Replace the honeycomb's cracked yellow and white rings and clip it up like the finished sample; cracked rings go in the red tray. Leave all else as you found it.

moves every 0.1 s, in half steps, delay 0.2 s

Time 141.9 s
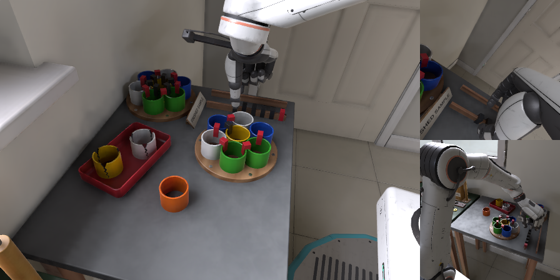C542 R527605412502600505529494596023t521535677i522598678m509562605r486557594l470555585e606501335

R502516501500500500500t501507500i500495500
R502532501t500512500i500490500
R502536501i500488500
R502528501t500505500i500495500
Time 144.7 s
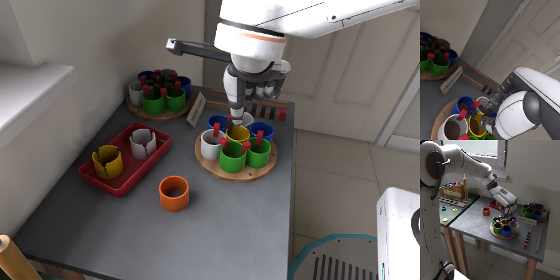C542 R523594370501600507529493595000t522552676i523582677m509564589r486561580l469559572e614497324

hold
hold
hold
R502500501
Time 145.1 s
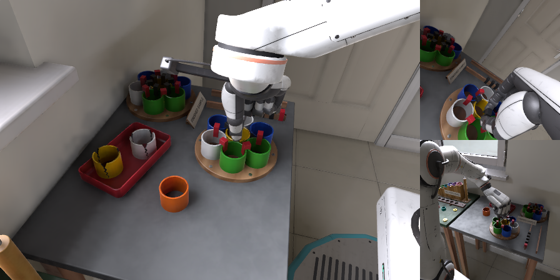C542 R523596366502600506529494596000t522552676i523582677m509564589r486561580l469559572e613497323

R503504499
R503508499
R503510499
R503510499
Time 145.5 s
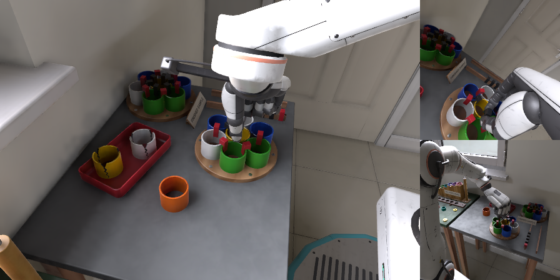C542 R523597365502600505529494596000t522552676i523582677m509564589r486561580l469559572e613497323

R503510499
R500510500
R500510500
R502510501
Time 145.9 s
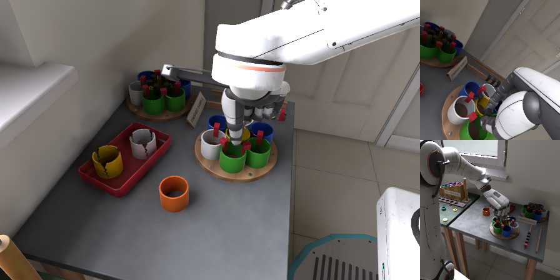C542 R523600365502600505529494596000t522552676i523582677m509564589r486561580l469559572e612498323

R502510501
R501510503
R502514501
R502514501
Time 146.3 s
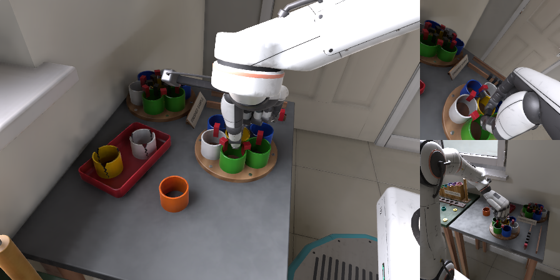C542 R523602365502600506529494596000t522552676i523582677m509564589r486561580l469559572e611498323

R502516501
R502518501
R502518501
R502518501
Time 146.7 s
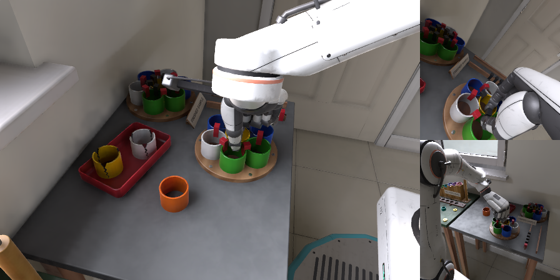C542 R523604365502600506529494596000t521552676i523582677m509564589r486561580l469559572e610498323

R502516501
R502514501
R502500501t504520493l500501500
hold
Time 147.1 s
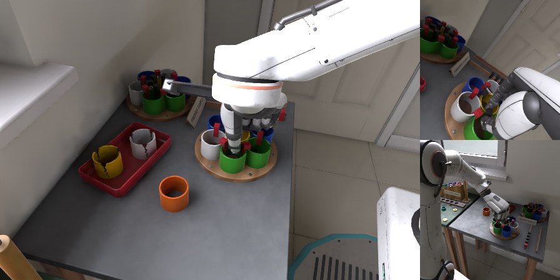C542 R523605365502600506529494596000t521552676i523582677m509564589r486561580l469559572e610498323

hold
hold
hold
hold
R502498501
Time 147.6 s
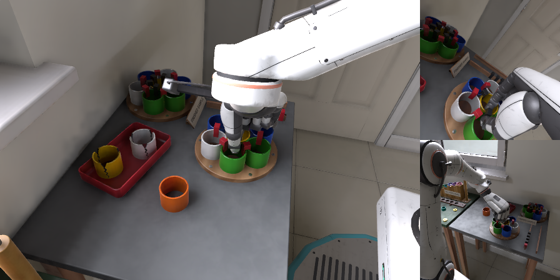C542 R523605365502600505529494596000t522552676i523582677m509564589r486561580l469560572e610498323

hold
hold
hold
Rt502516495i502486495
Rt501505499i501495499
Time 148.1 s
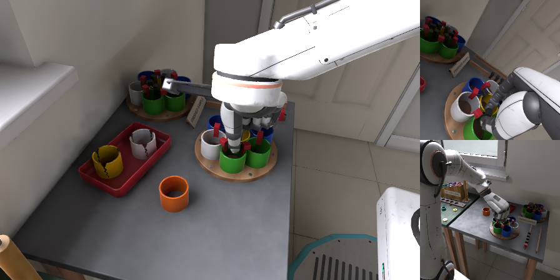C542 R523605365502600505529494596000t522552676i523582677m509564589r486561580l469560572e610498323

Rt500499500i500501500
Rt500499500i500501500
Rt500498500i500502500
Rt500498500
hold
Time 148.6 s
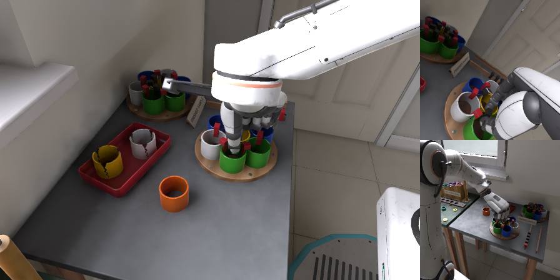C542 R523605365502600505529494596003t522550676i523584677m509564589r486561580l469560572e610498323

Ri499501500
Rt500499500
R502492501t500496500i499503500m500498504r500498503l501498503
R502480501m500499505r500498504l500498504
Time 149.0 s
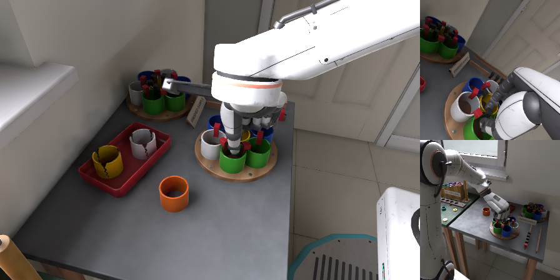C542 R523605365502600505529494596005t522548676i523586677m509564589r486561580l469560572e610498323

R502456501t500491500i499509500m500498511r500497509l501497508
R502440505t500490500i499509500m499501507r500499506l500499505
R507454530m500500504r500499504
R514480558i500504501m500500503r500500503l501500502
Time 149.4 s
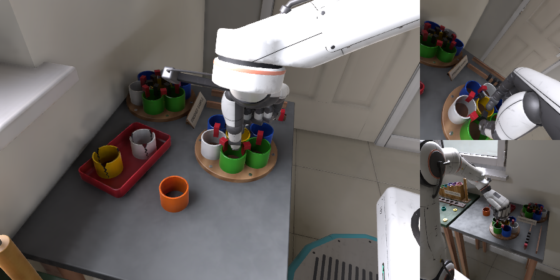C542 R523597365502600505529494596017t521539676i522594677m509562599r486558588l469557579e614497323

R519496585500500500500m500500503l501500502
R524498601r500500503l501500502
R525500606m499500503r500500503l500500502
R527502606l500500502
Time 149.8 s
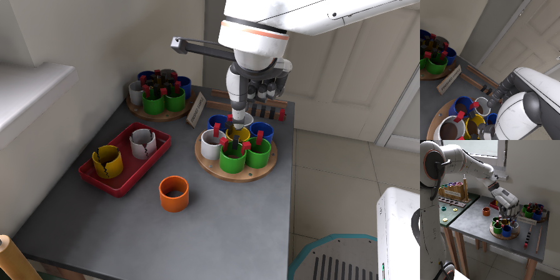C542 R526594382502600505529495596024t521535676i522598678m509563601r486558591l469557582e616497325

R524518601m500500503r500499502
R523536593m500500502l501499501
R518550572m500500502r500499501l501499501
R513552549
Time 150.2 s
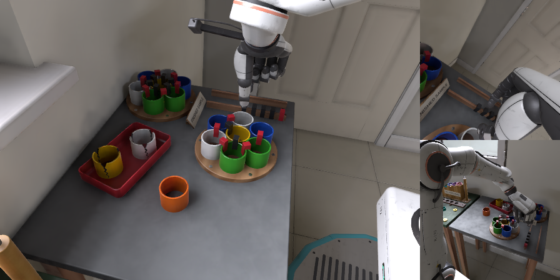C542 R532600406502600504529496596023t521535676i522598678m509562605r486557593l469556584e614498330

R507534523
hold
hold
hold
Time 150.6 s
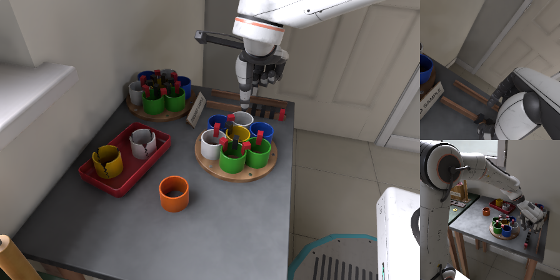C542 R533605411502600505529495596023t521535676i522598678m509562605r486557594l470556584e611499333

hold
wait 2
R501500498
hold
R500498500
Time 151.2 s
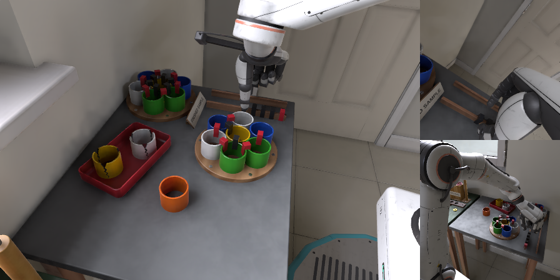C542 R533605410502600506529494596023t521535676i522598678m509562605r486557594l470556584e611499333

hold
hold
R502516501t500504501i499493500
R500532500t500510501i500488500
R500536500t500511500i500488499
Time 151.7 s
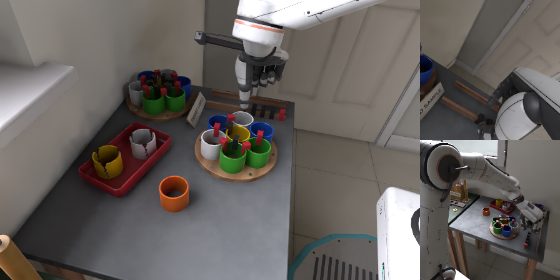C542 R533606410502600506529494596022t521536676i522597679m509562605r486557594l470556584e610499333

R502528501t500506500
R503520499i500498500
R502510501t500504499i501494499m500500499r500500499l500500499
R500502500t500502499i500499500m500500501r499500500l500500501
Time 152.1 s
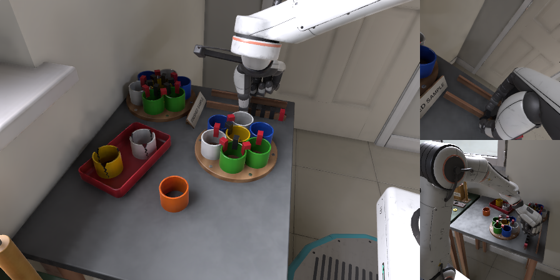C542 R533613410502600505529494596008t521545677i522586678m509562605r486557594l470556584e607500334

Rt501506498i501495498m500500499r500500499l501500500
Rt501513497i502489497m500500496r500501496l501501497
Rt502521494i503481493r500500496
Rt502521493i503481493m500500495r500500496l501501496
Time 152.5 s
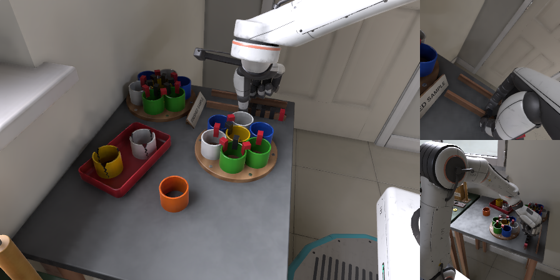C542 R532614410502600506529494596001t522550676i523582677m509562603r486558591l470556582e607500335

Rt502521493i503480492m500500495r500500496l501501497
Rr500500496l501501497
R503488499m500500496r500501496l500501497
R503474499m500500496r500501496l500501497
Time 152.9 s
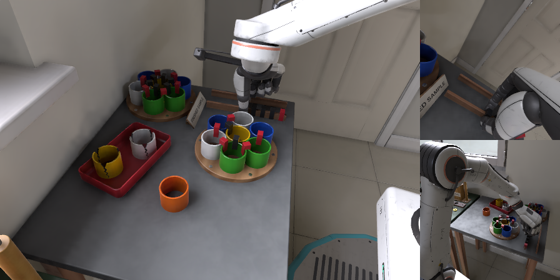C542 R532614410502600506529494596000t522550676i523581677m509563598r486557587l470557579e607500335

R502450501
R501434498m500500496r500501496l500501497
R496438480m500500496r500501496l500501497
R491450459
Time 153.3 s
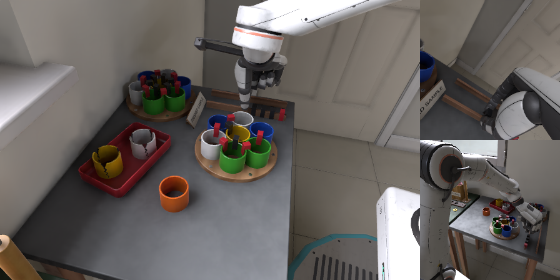C542 R533604410502600506529494596000t522550676i523581677m509563594r486558583l469559575e611499333

R488458437m500501497r499502498l500500498
R484462418
R481476407
R481494407
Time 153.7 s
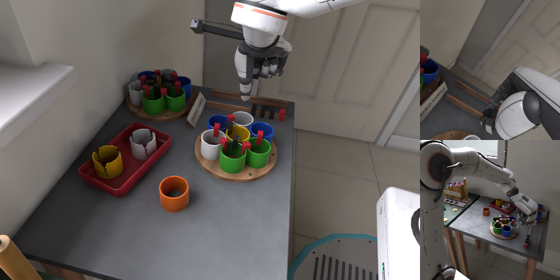C542 R529594395501600506529493596001t522550676i523581677m509564590r486560580l469559572e616497328

R485512421
R489520441
R494516468
hold
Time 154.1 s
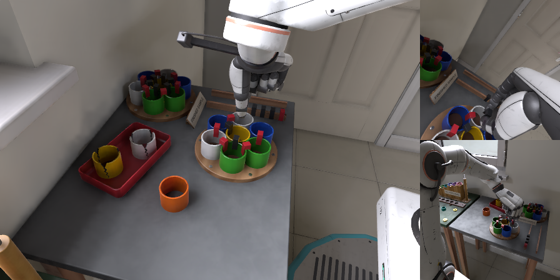C542 R526596380502600507529493596001t522550676i523581677m509564590r486560580l469559572e615497325

hold
hold
R502500501
R502504501
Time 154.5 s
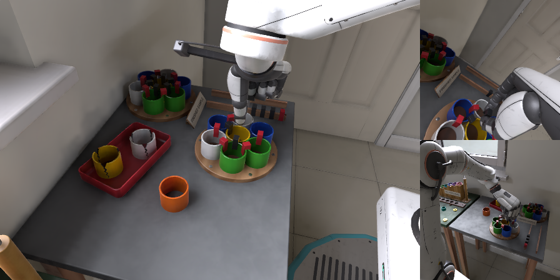C542 R526596379502600506529494596001t522550676i523581677m509564590r486560580l469559572e615497325

R502508501
R504510501
R504510501
R502510501
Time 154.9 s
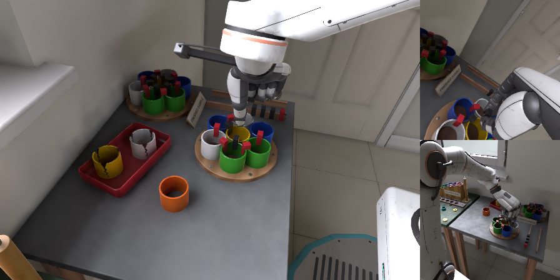C542 R526598379502600506529494596001t522550676i523581677m509564590r486560580l469559572e615497325

R502510501
R503510499
R503510499
R500510500
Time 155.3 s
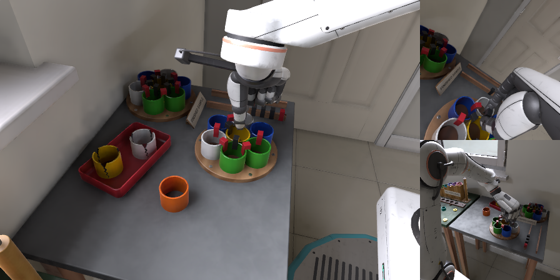C542 R526600379502600506529494596001t522550676i523581677m509564590r486560580l469559572e614497325

R500512500
R502514501
R502514501
R502514501
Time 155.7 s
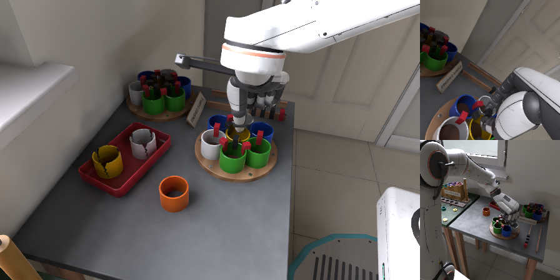C542 R526602379502600506529494596001t521551676i523581677m509564590r486560580l469559572e613498326

R502516501
R502518501
R502518501
R503516499
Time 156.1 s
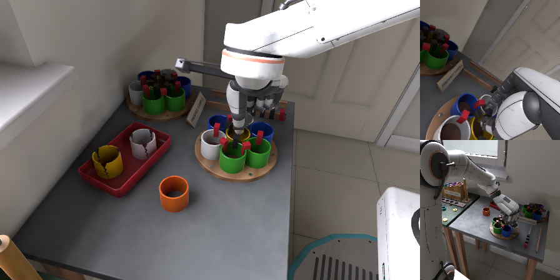C542 R526605379502600506529494596001t522551676i523581677m509564590r486560580l469559572e612498326

R503514499
R502500501500500500500
hold
hold
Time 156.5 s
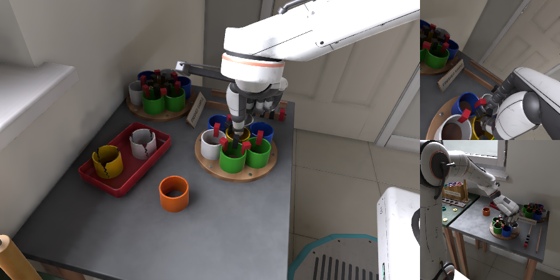C542 R526605379501600506529494596001t521551676i523581677m509564590r486560580l469559572e612498326

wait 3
Rt502517495i503484495m500500499
Rt501506498i501494498
Rt500499500i500501500m500500501
Rt500499500m500500501
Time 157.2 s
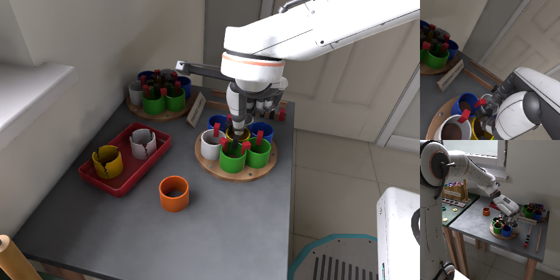C542 R526605379501600506529494596001t521550676i523582677m509564589r486560580l469559572e612498326

Rt500498500i500502500
R503500499t500498500
Ri499502500
R502498501
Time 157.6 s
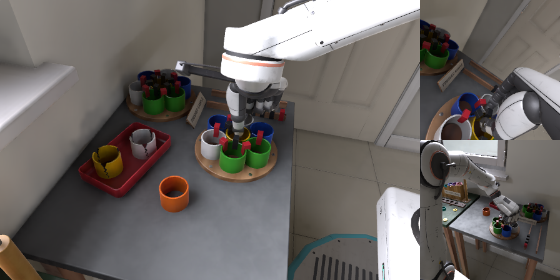C542 R526605379501600506529494596004t521548676i523583677m509564590r486560580l469559572e612498326

Rt500498500i499502500r500500501l500500501
R502490501t500496500i499504500m500497505r500497504l500499502
R502480501m500499505r501497509l501497508
R500458500t500492501i499509501m500499510r501499506l500498505
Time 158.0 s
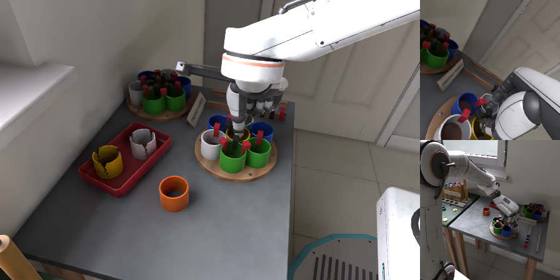C542 R526605379501600506529494596007t521546676i522585677m509564590r486560580l468559573e612498326

R501440503t500492501i499510501m499500508r500499504l501498508
R511450523m499501506r499500503l501499506
R524478548t500496500m499500503
R532494572i500501500m500500503r500500503
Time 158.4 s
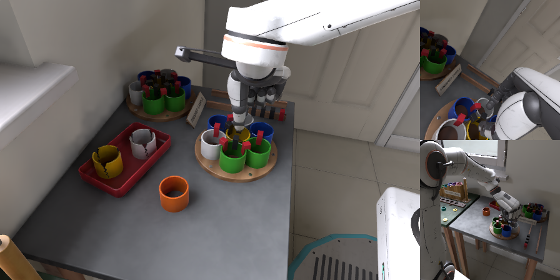C542 R526595380501600506529494596019t521538677i521596678m509562601r486557588l469556581e616497325

R540500588r500500503
R540518588m500500503r500500503
R536538580
R529550563
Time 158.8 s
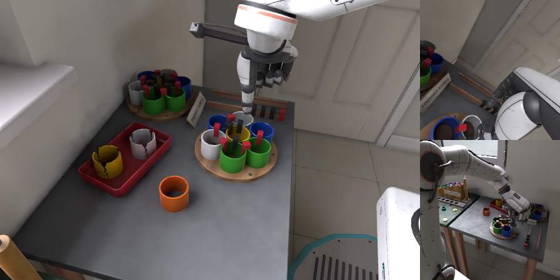C542 R533595396501600505529495596023t521535677i521598678m509562604r486557592l470555584e619496327

R521550543503500499500r500500501
R513534524
hold
hold
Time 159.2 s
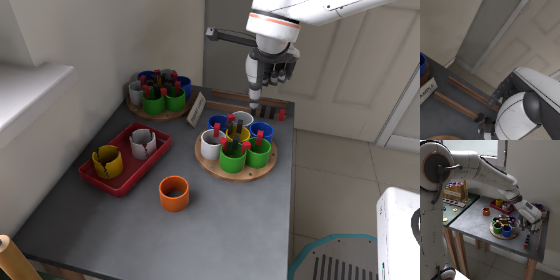C542 R539605409502600505528495596023t521535677i521598678m509562605r486557594l470555584e616497331

R501500498
hold
hold
R503516499t501505500i500494500
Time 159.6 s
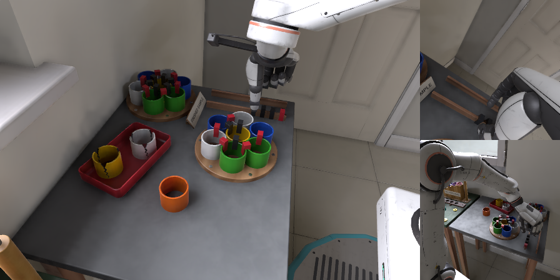C542 R539605409502600506528494596023t521535677i521598678m509562605r486557594l470555584e616497331

R503532499t500511500i500488500
R503536499t500508500i500491500
R502528501t501507499i501493498m500500499r500500499l501500499
R502518501t501500500i500496500m500499500r500500501l501500500
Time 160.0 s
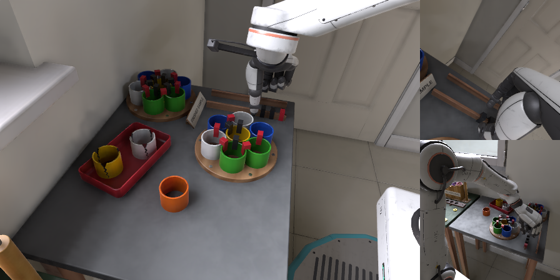C542 R539610409502600506528494596012t521542677i522590679m509562605r486557594l470555584e614498332

R503510499t500503500m500499500r500500501
R503504499m500500501r500500501l500500501
Rt500507499i501493498m500501499r500500499l500500499
Rt500501500i500500499m500501500l500500501
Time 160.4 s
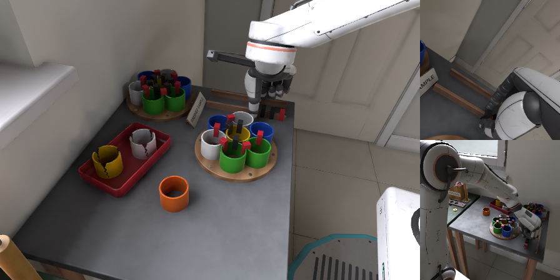C542 R539614409502600506528494596006t522546676i522585679m509561605r486557594l470555584e612498332

R500498500t500501500i501497500l501500500
Rt500506498i501493498m500500499r500500499l500500499
Rt501515495i502484495m500499495r500500496l501500496
Rt502523492i503478491
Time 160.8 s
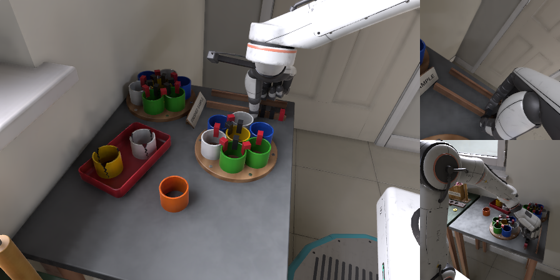C542 R539614409502600506528494596002t522548676i523582678m509562605r486557593l470555584e612498332

Rm500500495r500500496l501501496
Ri504479492m500500495r500500496l501501496
Rr500500496
R502488501m500500496r500501496l500501497
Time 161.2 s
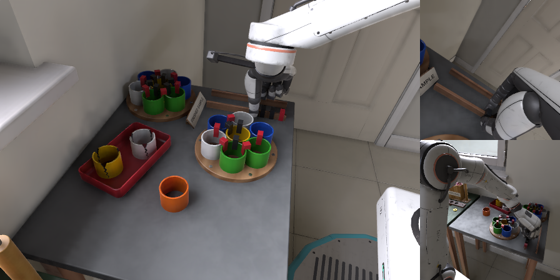C542 R539614409502600506528494596000t521550676i523581677m509562600r486557589l470556580e612498332

R503472499m500500496r500501496l500501497
R501450498499508502500
R499436497500520500500m500500496r499501496l500501497
R493444489500528500500t503521493m500500496l500501497
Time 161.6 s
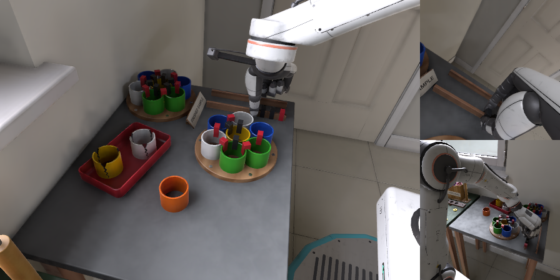C542 R539608409501600506531494595000t521550676i524581678m509562594r486557583l470557575e614498331

R485458476500534500500
R478466461499536497500m500501497r500502498l500501499
R472466452499536497500
R468472445498536499500
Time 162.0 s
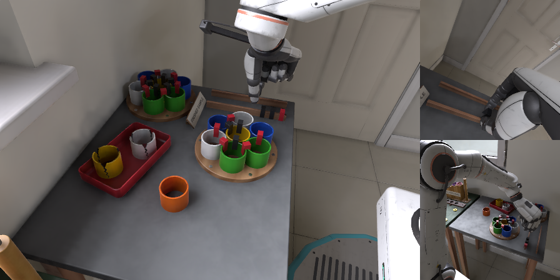C542 R536598404503600505552494585000t522550676i524581678m509563590r486558580l469559573e610499332

R467482442498538499500m500501500r499502499
R466492440498538499500
R466500440498536499500
R465502437498536499500
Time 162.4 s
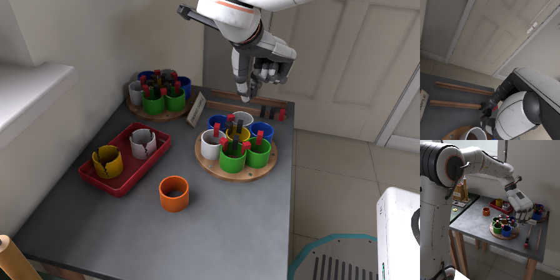C542 R529593392504600505574494567001t522550676i524581678m509564589r485561579l469559572e600502332

R465500437498536499500
R466500438498538499500
R468504440498538499500
R472512452498536499500
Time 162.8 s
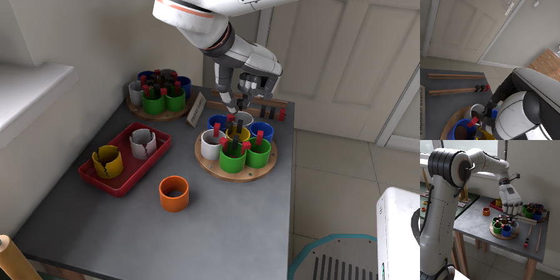C542 R523593380505600504587494548001t522550676i524581678m509564589r485561579l469559572e589508333

R481518464497534501500
R492516480497522501500
hold
hold
